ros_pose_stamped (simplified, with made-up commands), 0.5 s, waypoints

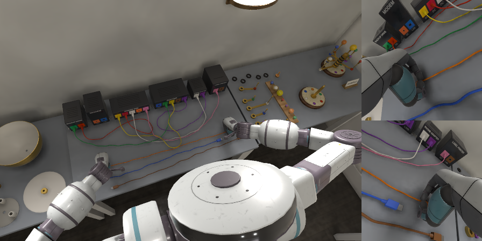R 491 -417 1, -8 -10 -99, 99 -8 -7, 0, tips 24 48 133, 28 69 135, 8 55 86. L 500 348 0, -7 10 -99, -100 -6 7, 0, tips 24 -48 132, 28 -68 135, 9 -54 86. Base. Camera 52 148 1269, 42 -21 -88, -33 -94 7
right_pose: {position: {x: 0.4910, y: -0.4167, z: 0.0007}, orientation: {x: 0.734, y: 0.676, z: -0.061, w: 0.009}}
right_gripper: {position: 0.0000}
right_thumb: {thumb_x: 0.0240, thumb_y: 0.0480, thumb_z: 0.1326}
right_index: {index_x: 0.0277, index_y: 0.0687, index_z: 0.1349}
right_middle: {middle_x: 0.0085, middle_y: 0.0547, middle_z: 0.0865}
left_pose: {position: {x: 0.4997, y: 0.3482, z: 0.0005}, orientation: {x: -0.724, y: 0.687, z: 0.062, w: 0.013}}
left_gripper: {position: 0.0000}
left_thumb: {thumb_x: 0.0242, thumb_y: -0.0476, thumb_z: 0.1323}
left_index: {index_x: 0.0280, index_y: -0.0681, index_z: 0.1346}
left_middle: {middle_x: 0.0086, middle_y: -0.0545, middle_z: 0.0862}
base: {forward: 0.0000, left: 0.0000, turn_left: 0.000}

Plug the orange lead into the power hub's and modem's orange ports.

right_pose: {position: {x: 0.5154, y: -0.3647, z: 0.0388}, orientation: {x: 0.675, y: 0.735, z: -0.065, w: 0.009}}
right_thumb: {thumb_x: 0.0250, thumb_y: 0.0519, thumb_z: 0.1313}
right_index: {index_x: 0.0286, index_y: 0.0642, index_z: 0.1331}
right_middle: {middle_x: 0.0085, middle_y: 0.0547, middle_z: 0.0828}
left_pose: {position: {x: 0.5254, y: 0.3476, z: 0.0402}, orientation: {x: -0.662, y: 0.746, z: 0.064, w: 0.016}}
left_thumb: {thumb_x: 0.0252, thumb_y: -0.0510, thumb_z: 0.1315}
left_index: {index_x: 0.0282, index_y: -0.0648, index_z: 0.1332}
left_middle: {middle_x: 0.0086, middle_y: -0.0545, middle_z: 0.0843}
base: {forward: -0.0001, left: -0.0001, turn_left: 0.000}
